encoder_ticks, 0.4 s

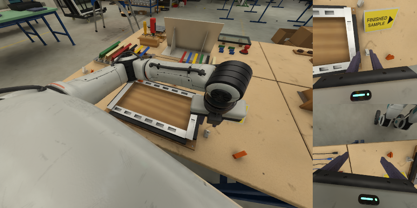R joints 107 73 -92 113 -80 101 -138, 390 -351 167, 0 0 -100, 0 100 0, 128. L joints 75 16 -74 115 63 -100 -73, 415 -12 100, 30 -13 -94, 25 -95 21, 36. Torso joints 362. Base. Head 35 52. Camera 132 43 474, 51 35 -79, 57 -82 0
3261,2873,1000,3338,1139,3193,475,128,2900,2235,1205,3356,2761,911,1222,36,362,0,0,2048,2445,2637

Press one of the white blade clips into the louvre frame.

3261,2874,1000,3338,1139,3192,474,128,2888,2211,1183,3341,2734,928,1225,36,362,0,0,2048,2445,2637
